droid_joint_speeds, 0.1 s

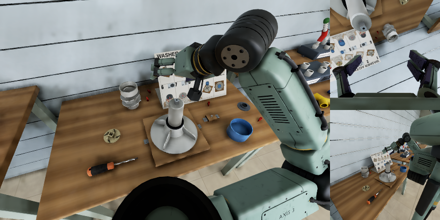R joints 75 79 -39 135 101 -89 53, 607 -6 348, 59 45 -67, -25 89 37, 112. Torso joints 601. Base. Head 2 49. Camera 234 2 608, 66 2 -75, 3 -100 0

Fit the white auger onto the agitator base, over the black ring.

[-0.42, 0.51, -0.23, -0.07, -0.37, 0.07, -1.47, 0.06, -0.011, 0.000, 0.000, 0.00, 0.00, 0.00]
